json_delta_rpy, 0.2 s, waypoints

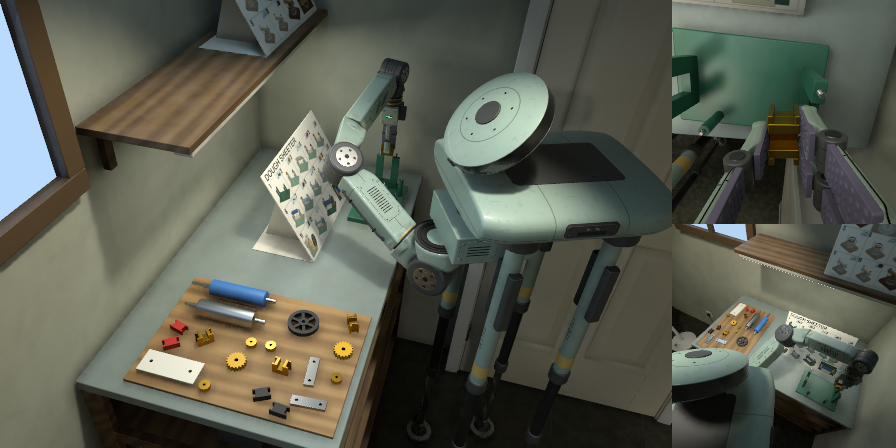R 247 -507 194, 0 1 -100, -33 -94 -1, 22. Base. Camera 653 1026 1082, -13 -78 -61, -99 14 3

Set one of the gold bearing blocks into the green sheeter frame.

{"arm": {"position": {"x": -13.3, "y": -23.8, "z": -2.8}, "rotation": {"roll": -0.7, "pitch": -0.3, "yaw": -5.3}, "grip": 0.10}, "base": {"forward": -0.2, "left": 0.0, "turn_left": 0.0}}
